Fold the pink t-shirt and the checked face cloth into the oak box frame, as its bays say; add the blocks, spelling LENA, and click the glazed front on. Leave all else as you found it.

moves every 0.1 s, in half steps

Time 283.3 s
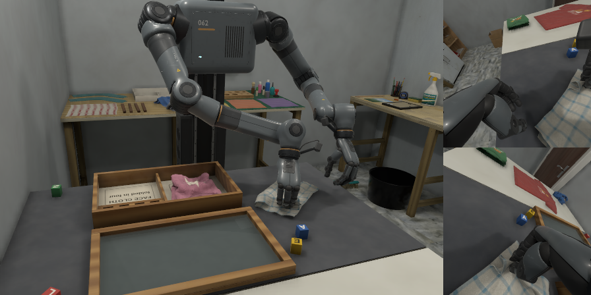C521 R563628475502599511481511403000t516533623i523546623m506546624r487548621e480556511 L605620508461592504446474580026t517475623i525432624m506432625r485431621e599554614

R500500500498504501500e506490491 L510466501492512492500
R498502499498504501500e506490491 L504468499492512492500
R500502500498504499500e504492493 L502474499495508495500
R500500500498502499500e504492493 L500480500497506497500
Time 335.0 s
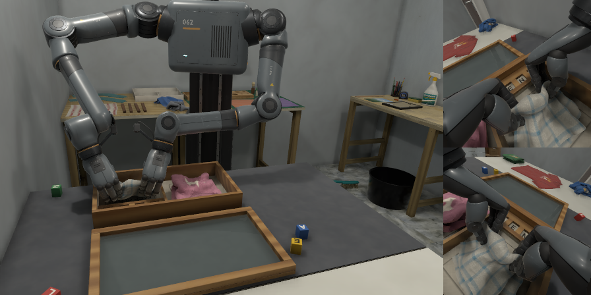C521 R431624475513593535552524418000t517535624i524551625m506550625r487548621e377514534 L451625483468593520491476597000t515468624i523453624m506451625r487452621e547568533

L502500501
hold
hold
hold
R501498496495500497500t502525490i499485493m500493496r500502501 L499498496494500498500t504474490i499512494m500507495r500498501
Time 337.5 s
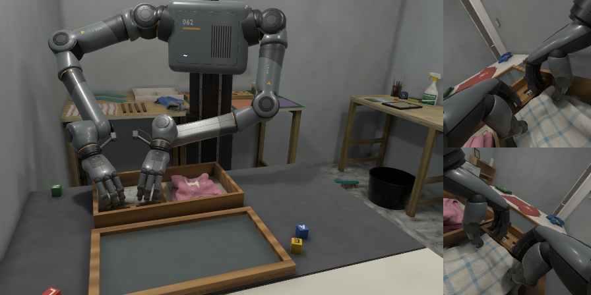C521 R433622465526596495552481417032t517522624i526571625m506571625r485575622e374526549 L453623473482596479490519598033t517478624i526429624m506429625r485428621e545567531

R501500498
hold
Rr500499500
R500498500
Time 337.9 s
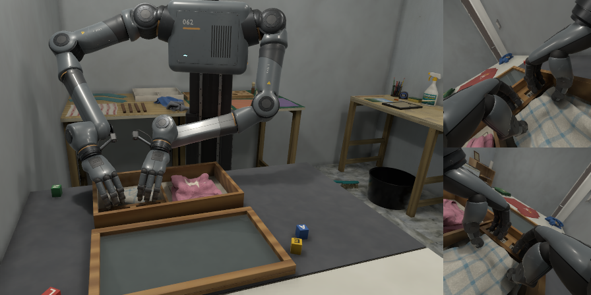C521 R433622465528596493552479417032t517522624i526571625m506571625r485572621e374526548 L453623473482596479490520598033t517478624i526429624m506429625r485429621e545567531

R500488500501500502500 L499488502501500498500
R499476502 L501474502
R499462504501504502500 L503460503502500499500
R497450503501506502500 L507450506504500499500
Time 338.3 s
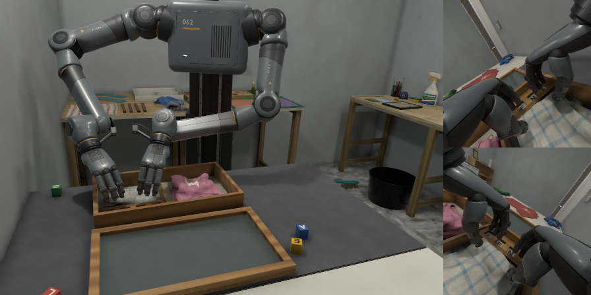C521 R433616465526596494551481416032t517522624i526571625m506571625r485572621e373525551 L454617473483596480491519598033t517478624i526429624m506429625r485429621e546567531

R490444506503512505500 L518440511506502500500
R486440507502516509500 L531438514511504499500e539498494
R480450511502520509500 L541444517511504499500e545496495
R479462511502522507500 L547456517509504498500
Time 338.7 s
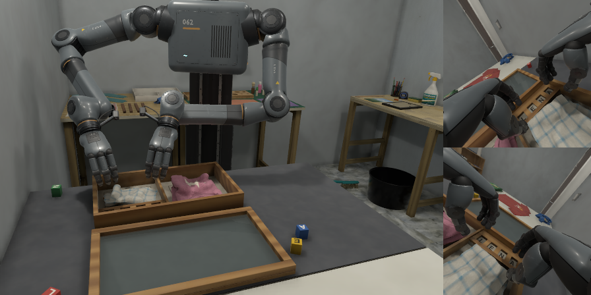C521 R429604467520598493541485410032t517522624i526571625m506571625r485572621e370524562 L461604477483598487493512599033t517478624i526429624m506429625r485429621e553566530

R475476510502526507500 L550470515509504498500
R472486511503530505500e501514542 L550478515507504498500
R470490513503532505500e505520543 L552482516507504498500
R468490512501532504500e507522543 L557484513505504497500
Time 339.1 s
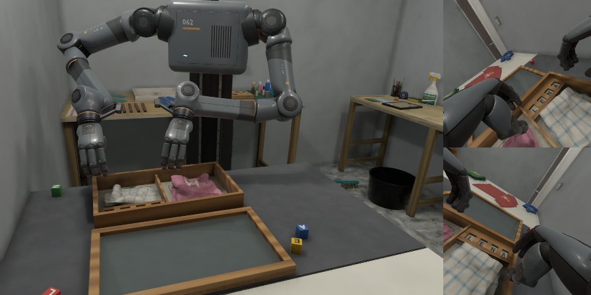C521 R423601469514599491520488403032t517522624i526571625m506571625r485572621e371527572 L472599480484598493496507600033t517478624i526429624m506429625r485429621e564566532

R465494514501534504500e510522540 L560486514505504497500
R467494514501532504500 L560488514506504500500
R465494514501532504500 L560490514506506500500
R465498514503534505500 L562494514505506497500e559482518
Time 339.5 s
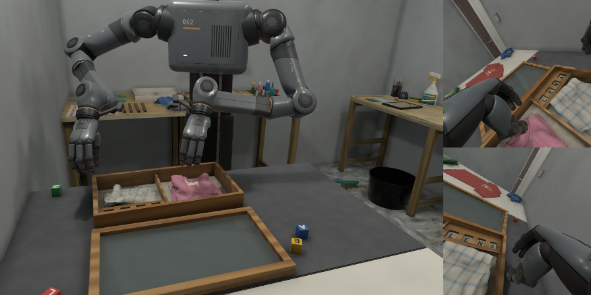C521 R415599472509599489496489401032t517522624i526571625m506571625r485572621e373531580 L485597483485599497500503600033t517478624i526429624m506429625r485429621e577564536

R467498514503534505500 L562496514505504497500e559478518
R467498514501532504500 L563498512505504497500e558476522
R467500514501530504500 L563500511503504497500e557474525
R469502515503530505500 L564500509501504496500e559470526
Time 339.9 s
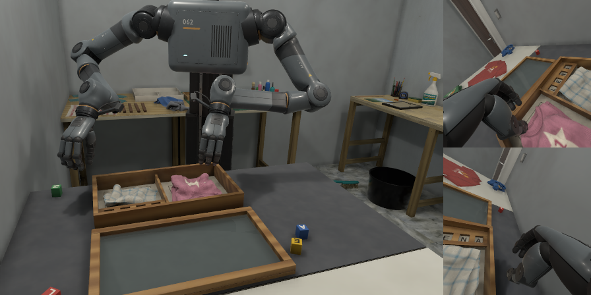C521 R407599475503599488472490404032t517522624i526571625m506571625r485572621e376535585 L499597486487599500503500600033t517478624i526429624m506429625r485429621e590559541

R469502515503530503500 L565500505501504498500
R469502515503530503500 L568502501501504498500
R469502515503530503500 L568502499499504498500
R469504515503530505500 L569502496499504496500
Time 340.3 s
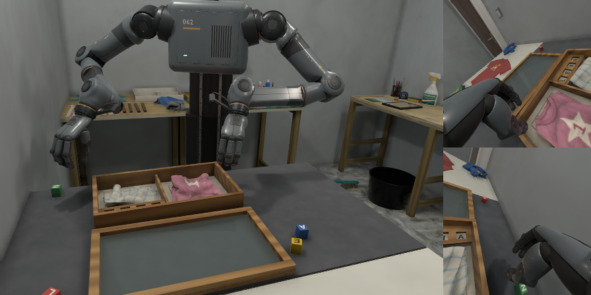C521 R400600479499600490451491413032t517522624i526571625m506571625r485572621e378539588 L514597486488599500507500600033t517478624i526429624m506429625r485429621e602550548

R469506515503530505500 L572502494501504496500e554440523
R469506515503528503500 L572502492501504498500e552436522
R474506514503526503500 L569502491499504498500e543440524
R476506514501524502500 L562504492e534446521
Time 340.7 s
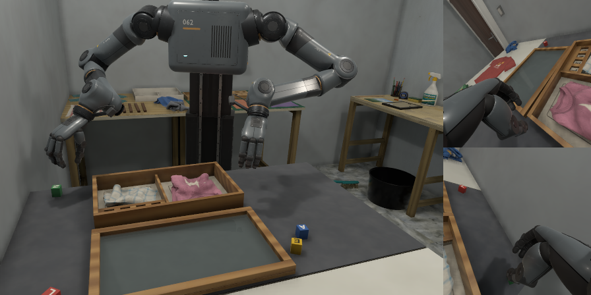C521 R394601482495600493434492425032t517522624i526571625m506571625r485572621e381543589 L529597485490600501510500600033t517478624i526429624m506429625r485429621e613537553

R480504511501520502500 L547502494501502498500
R485504509501514502500 L535502495501502498500
R493502502 L518502496
hold
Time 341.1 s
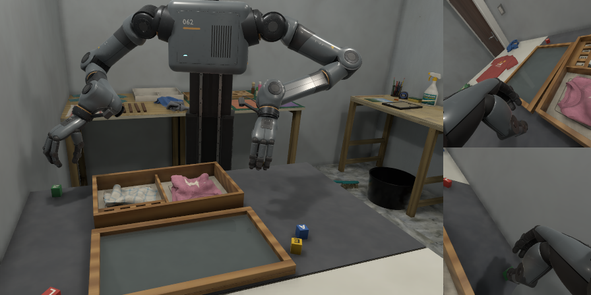C521 R391602484494600494428491431032t517522624i526571625m506571625r485572621e382544589 L535598484491600501511500599033t517478624i526429624m506429625r485429621e617530555

R500500500500500500500 L500500500
R500500500
hold
Rt500497500i500505501m500502500r500499499
Rt500486502i501516503m500511502r501487493
Rt500474501i503528501m500524502r502474477
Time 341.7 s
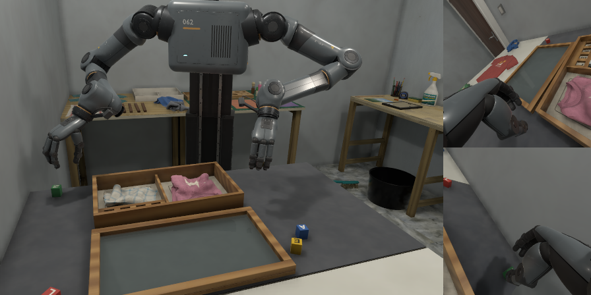C521 R391602484494600494428491431041t517518624i526577626m506574625r486568619e382545589 L535598484491600501511500599033t517478624i526429624m506429625r485429621e617530555

Rt500471498i503528497m500526501r502471458
Rt500478496i502519496m500525498r501483455
Rr500495471
hold
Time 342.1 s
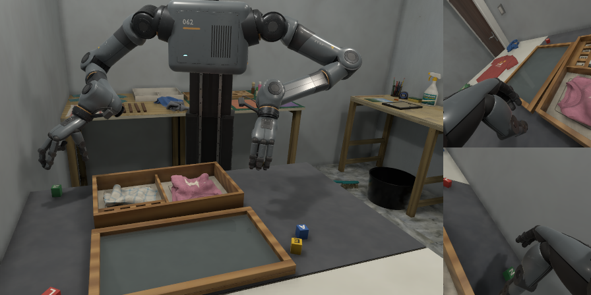C521 R391602484494600494428491431096t516488622i529604624m506606625r487540569e382545589 L535598484491600501511500599033t517478624i526429624m506429625r485429621e617530555

Rr500500496
hold
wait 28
R498500499500504500500t500512502i499495501m500495500
R496500501500506500500t500517502i499489501m500489500
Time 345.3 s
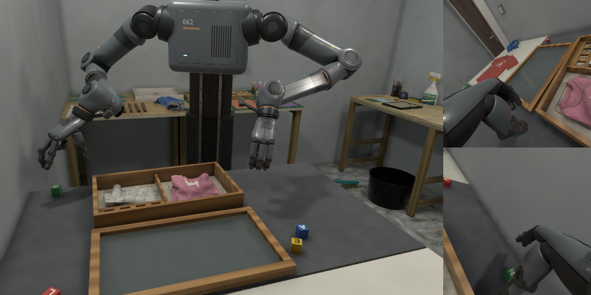C521 R391602483494600494428491432096t516489622i529603624m506606625r487540567e382545589 L535598484491600501511500599033t517478624i526429624m506429625r485429621e617530555

R493502502500510500500t500517501i499489500m500488500
R491504502500512500500t500513500i499492499m500488500
R489504501499514502500t500512500i499493499m500488500
R487506503501516502500t500509500i499489500m500488500e504508491
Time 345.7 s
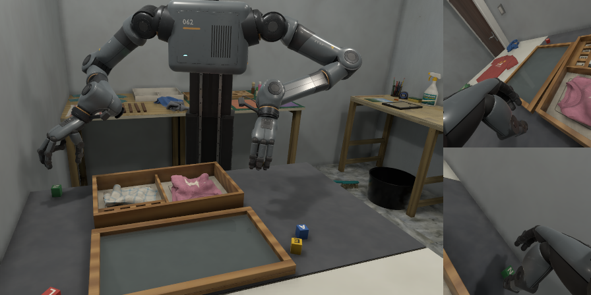C521 R389602484493600494422491438065t517509623i528590625m506590625r487540567e384547589 L535598484491600501511500599033t517478624i526429624m506429625r485429621e617530555

R487510503500516500500t500508500i499488500m500488500e504508491
R487510501500516500500t500504500i500501500m500499500
R487512503500516500500t501512499i500498500m500497500r500500498
R489514503500516500500t500501500i500496500m500496500r500501500
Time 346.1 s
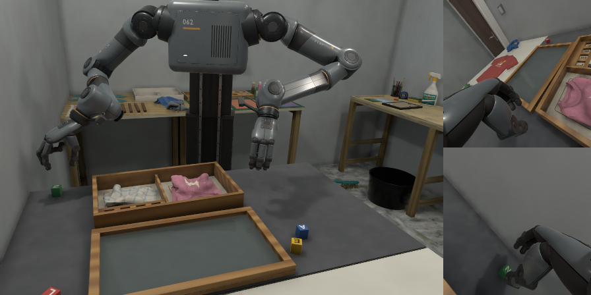C521 R387604484492600495416491447050t517516624i527583625m506582625r487540567e385549587 L535598484491600501511500599033t517478624i526429624m506429625r485429621e617530555

R489514503499518502500t500505499m500494499r500500499
R487514503499518502500t500495501i500499500m500498500r500500501
R487516503500516500500t500499500i500498500m500499500
R487520503500516500500t500496501
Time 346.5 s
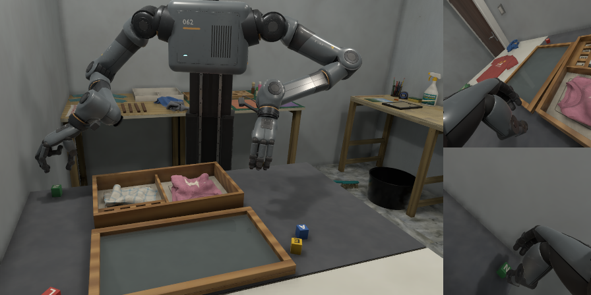C521 R384608485491600496409491459043t517519624i526579625m506578624r487540566e388553585 L535598484491600501511500599033t517478624i526429624m506429625r485429621e617530555

R487524503500516500500t500498500
R487526503500516500500
R487528503500514500500
R489528503500514500500
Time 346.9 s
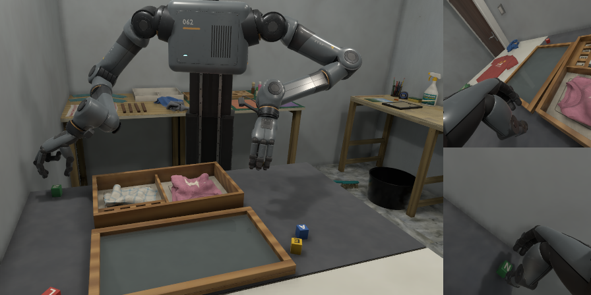C521 R381613486491600497405491470044t517517624i526577625m506577624r487540567e391556583 L535598484491600501511500599033t517478624i526429624m506429625r485429621e617530555

R491524502502510501500
R494516500499506502500
R498508499499504502500e497500495
R499502502500502500500
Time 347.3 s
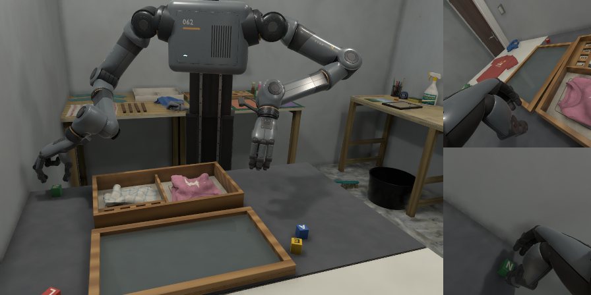C521 R379617486491600497404490476044t517517624i526577625m506577624r487540567e392557582 L535598484491600501511500599033t517478624i526429624m506429625r485429621e617530555

hold
hold
R500508500
R500518500
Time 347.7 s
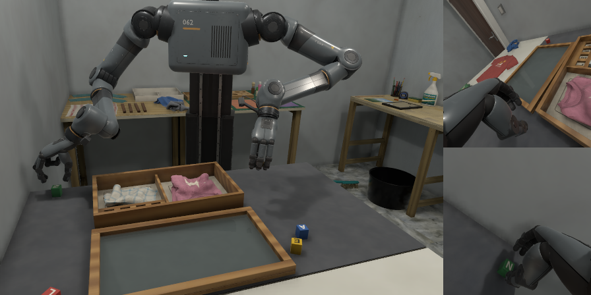C521 R379617486491600498403490476044t517517624i526577625m506577624r487540567e392557582 L535598484491600501511500599033t517478624i526429624m506429625r485429621e617530555

R498522499
R498522499
R499522502
R500520500
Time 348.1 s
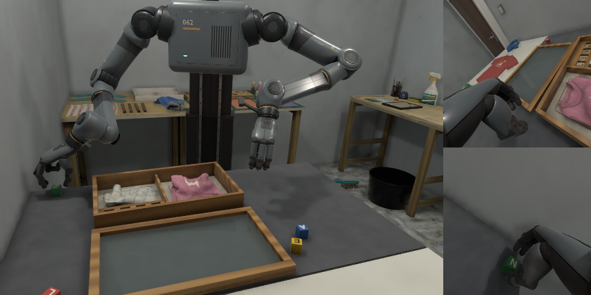C521 R379623486491600498403490476044t517517624i526577625m506577624r487540567e393558581 L535598484491600501511500599033t517478624i526429624m506429625r485429621e617530555

R498520499
R498520499
hold
R502504501
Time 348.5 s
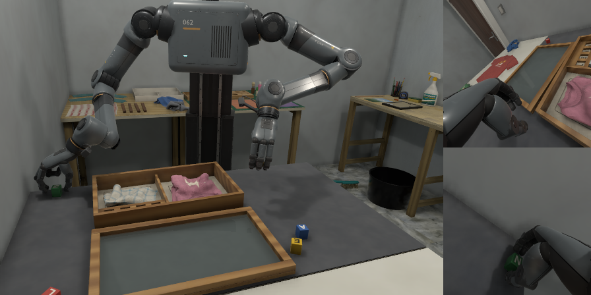C521 R379626486491600498403490476044t517517624i526577625m506577624r487540567e394559581 L535598484491600501511500599033t517478624i526429624m506429625r485429621e617530555

hold
hold
Rt500503500i500497500m500497500
Rt500505500i499494500m500495500
Rt500505500
